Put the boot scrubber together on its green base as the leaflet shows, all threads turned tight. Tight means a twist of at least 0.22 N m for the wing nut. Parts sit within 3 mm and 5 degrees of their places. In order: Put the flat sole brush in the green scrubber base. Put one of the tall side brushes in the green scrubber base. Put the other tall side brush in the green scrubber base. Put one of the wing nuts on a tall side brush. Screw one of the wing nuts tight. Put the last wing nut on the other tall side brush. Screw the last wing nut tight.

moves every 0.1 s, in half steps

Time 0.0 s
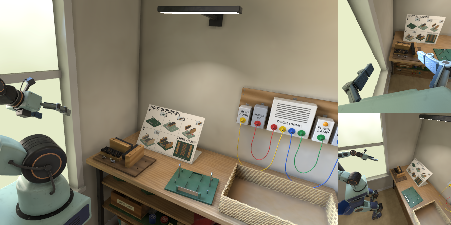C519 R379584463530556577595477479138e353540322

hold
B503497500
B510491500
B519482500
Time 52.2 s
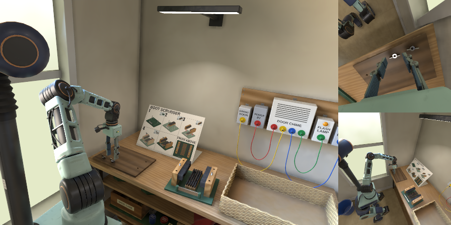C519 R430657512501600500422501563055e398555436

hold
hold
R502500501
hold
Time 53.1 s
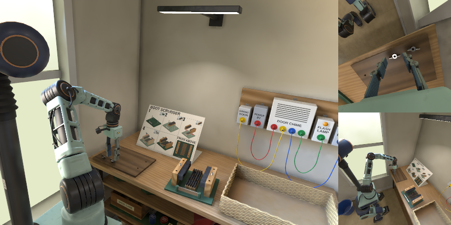C519 R431659512500600500420500560054e399555438

R500528500
R500518500
R500506500
R500500500
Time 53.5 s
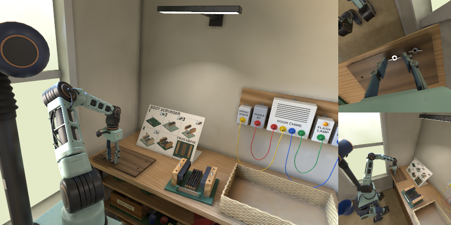C519 R431663512500600500419500559054e399556439

hold
R500500500500500500476
R500500500
hold
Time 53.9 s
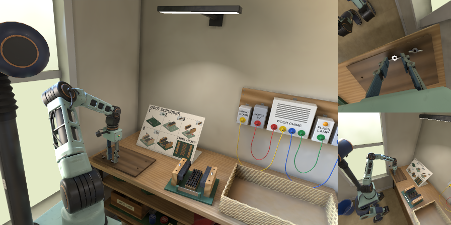C519 R431663513500600500419500559041e399556439

hold
hold
hold
R503472500500498500500
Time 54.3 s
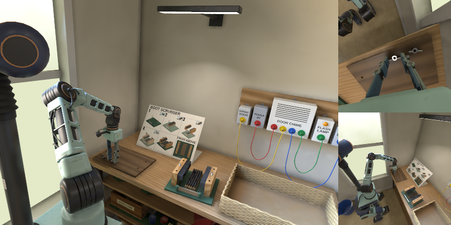C519 R431663512500600500419500558041e399556439

R512444497500494500500
R539430490500488500500e523468480
R566436481499486502500e532468485
R584446474499486502500e541470489
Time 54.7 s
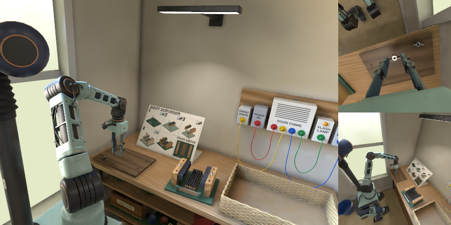C519 R441648510500600500414500551041e403550435

R596456472500488500500e547472492
R598468470500490500500e547480496
R599474471500492500500e547484502
R601476473500492500500e548488504
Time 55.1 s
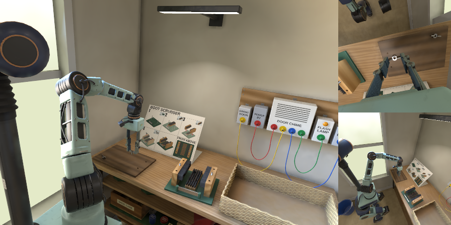C519 R463641503499600500411499545041e414545434

R602478471500490500500e548492507
R603478469498488499500
R601478473500490497500
R601480473501490498500
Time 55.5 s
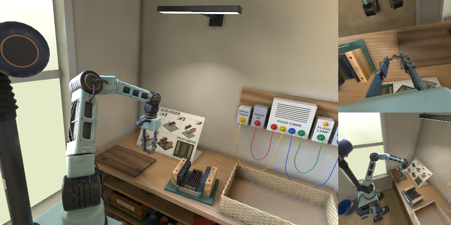C519 R486636497500600500407500537041e425543436

R603478469500488500500
R600480470500490500500e552506515
R602482471501492498500e552512518
R604486472501492498500
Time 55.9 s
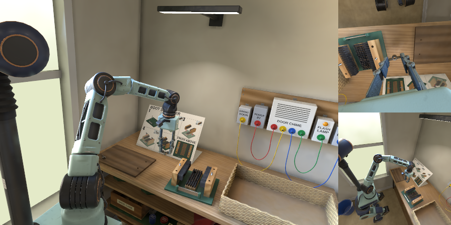C519 R508632491499600500405499530041e437544439

R602492471500490500500
R588506475501488498500
R572522480501486498500
R539532490501490498500
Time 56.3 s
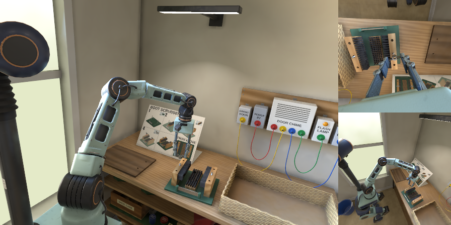C519 R525634486499600500402499522041e451548442

R512532497500496497500
R497520500
R497508500
hold
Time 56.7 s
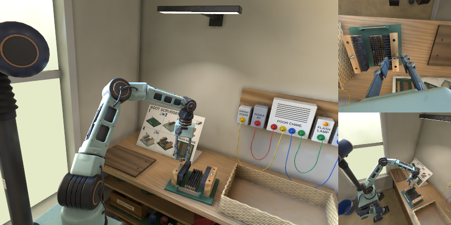C519 R527638485500600500402500520041e452549443

hold
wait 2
R500504500
R500508500
R500512500
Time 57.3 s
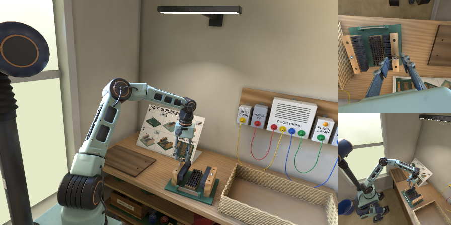C519 R527639485500600500402500520041e452550443

R500512500e498506509
R498512499e498508509
R498510499
R500510500
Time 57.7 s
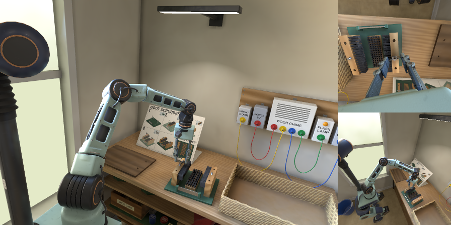C519 R527642485500600500402500520041e451551444

R500514500
R500500500
hold
hold
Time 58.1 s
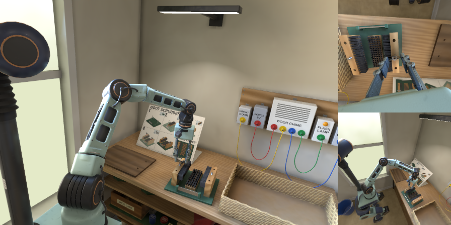C519 R527642485500600500402500520041e451551444

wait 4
R500502497
R498502496
R497504498
R496504502499498502500
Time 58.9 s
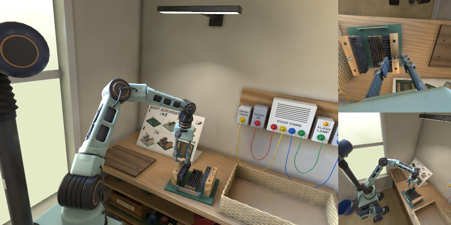C519 R526642485501600500402501520041e451550443

R496502505
R498502506
R501502506
R503500502
